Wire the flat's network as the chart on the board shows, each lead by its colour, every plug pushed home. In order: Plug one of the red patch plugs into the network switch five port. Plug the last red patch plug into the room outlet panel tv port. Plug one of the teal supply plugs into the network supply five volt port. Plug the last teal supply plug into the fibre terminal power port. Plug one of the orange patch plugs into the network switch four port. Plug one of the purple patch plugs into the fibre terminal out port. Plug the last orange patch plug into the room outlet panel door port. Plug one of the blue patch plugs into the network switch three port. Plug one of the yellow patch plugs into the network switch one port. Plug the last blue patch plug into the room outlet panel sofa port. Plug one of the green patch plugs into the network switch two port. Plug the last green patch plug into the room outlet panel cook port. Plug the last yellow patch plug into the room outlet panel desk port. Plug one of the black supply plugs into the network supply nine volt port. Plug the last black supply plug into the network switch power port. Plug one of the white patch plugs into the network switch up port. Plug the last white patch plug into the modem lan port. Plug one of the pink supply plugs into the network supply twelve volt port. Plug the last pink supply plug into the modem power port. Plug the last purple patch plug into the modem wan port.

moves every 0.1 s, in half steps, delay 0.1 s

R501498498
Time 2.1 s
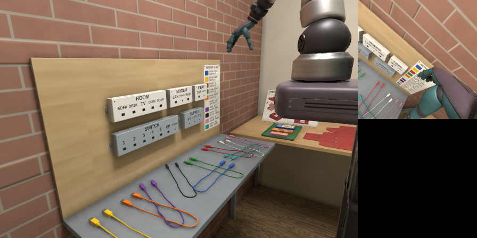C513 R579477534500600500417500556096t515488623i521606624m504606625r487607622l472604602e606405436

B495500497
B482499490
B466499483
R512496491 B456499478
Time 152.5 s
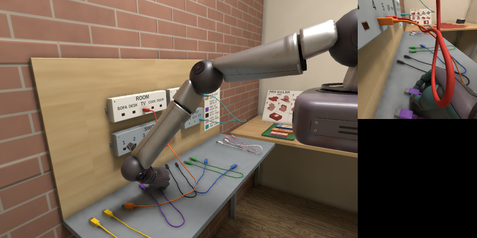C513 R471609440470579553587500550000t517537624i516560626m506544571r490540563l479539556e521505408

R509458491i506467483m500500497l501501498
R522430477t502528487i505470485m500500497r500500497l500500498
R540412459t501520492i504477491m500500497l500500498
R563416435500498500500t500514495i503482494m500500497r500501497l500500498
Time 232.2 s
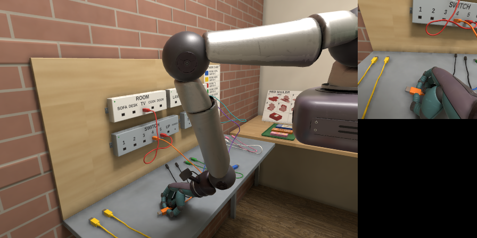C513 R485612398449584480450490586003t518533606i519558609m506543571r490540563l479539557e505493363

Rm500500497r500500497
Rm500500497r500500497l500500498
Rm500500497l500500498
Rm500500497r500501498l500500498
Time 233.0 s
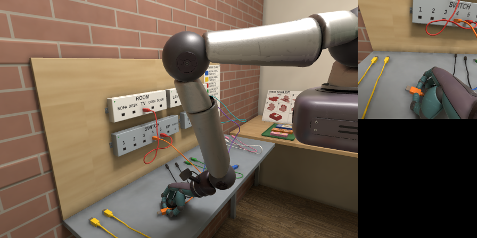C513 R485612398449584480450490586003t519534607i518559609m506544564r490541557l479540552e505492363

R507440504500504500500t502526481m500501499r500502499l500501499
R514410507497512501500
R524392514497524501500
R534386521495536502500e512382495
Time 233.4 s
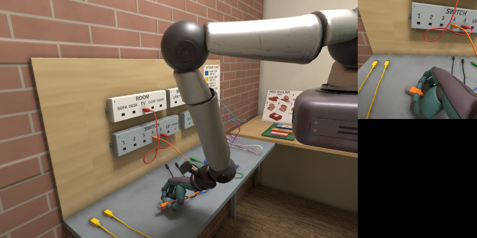C513 R486603399449584481452490587003t519534607i518559609m506545563r490543556l478542551e505481362

R542388527495544502500e518384491
R546392534494548504500
R548394539494550504500
R547398545495552506500
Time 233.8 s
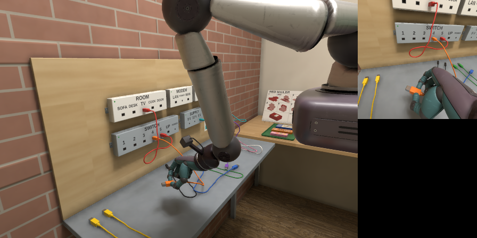C513 R491586404444583491474492596003t519534607i518559609m506545563r490543556l478542551e508463362

R546402552495552506500
R545404558495552506500
R544406564496552505500e549400500
R543410568496552505500e553406497
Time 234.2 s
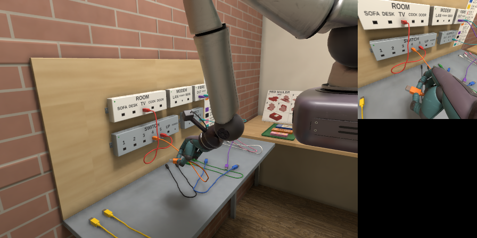C513 R498570412441581505501495600003t519534607i518559609m506545563r490543556l478542551e515446363

R542412569496550507500e554412491
R541414571496550507500e554420489
R539414575496552507500e554428484
R533416578498552508500
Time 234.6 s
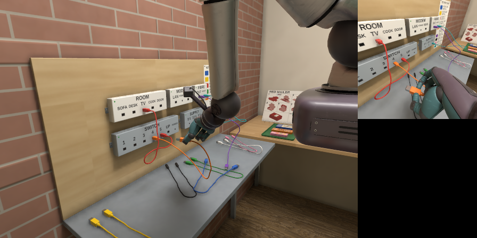C513 R504557424442579519528497596003t519534607i518559609m506545563r490543556l478542551e523433362

R523422589499548506500
R509428605499540506500
R490440620498528504500
R466454628
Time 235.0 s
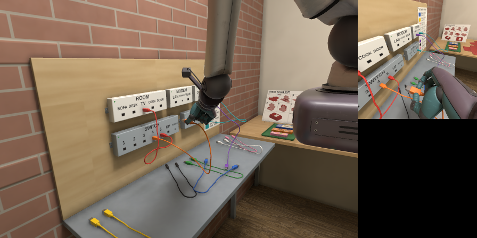C513 R507545439446578533551499586003t519534607i518559609m506545563r490543556l478542551e528427361

R447470626
R433482614
R430490597502502501500
R430492579
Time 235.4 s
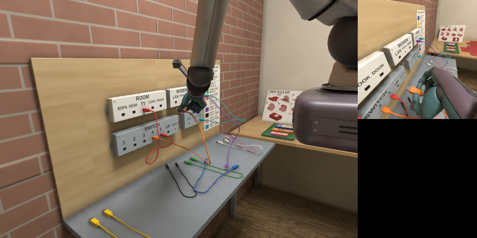C513 R499540458447578535555500583003t519534607i518559609m506545563r490543556l478542551e524432365

R437496565
R446496551
R461498539
R478498523
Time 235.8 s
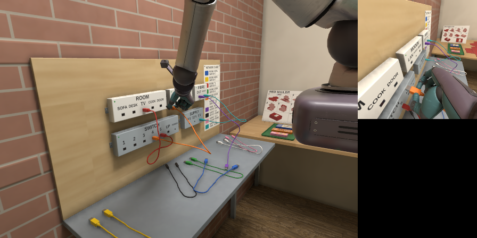C513 R489540468447577535556500583003t519534607i518559609m506545563r490543556l478542551e520438369

R490498511
hold
hold
hold
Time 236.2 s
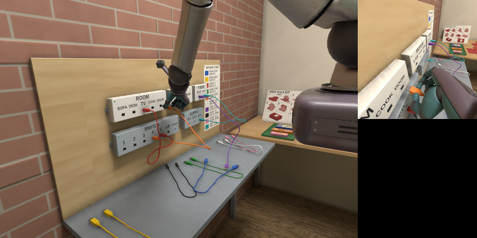C513 R487540470447577536556500583003t519534607i518559609m506545563r490543556l478542551e521438370

hold
hold
hold
hold
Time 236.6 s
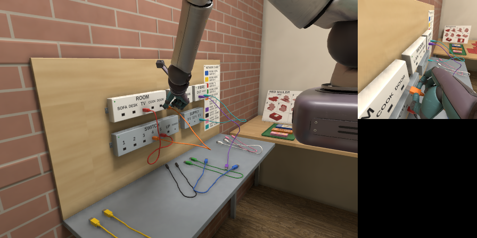C513 R487540470447577536556500583003t519534607i518559609m506545563r490543556l478542551e521438371

Rt501526480
hold
hold
hold
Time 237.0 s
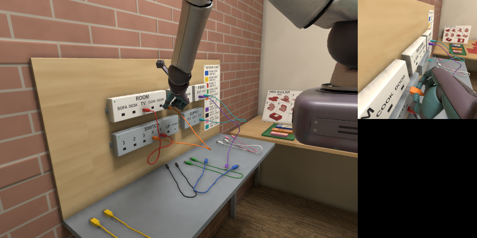C513 R487540470447577536556500583003t518534607i518559609m506545563r490543556l478542551e521438371

hold
hold
hold
hold
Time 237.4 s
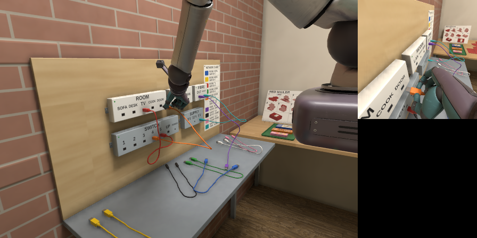C513 R487540470447577536556500583003t516534607i518559609m506545563r490543556l478542551e521438371

hold
hold
hold
hold
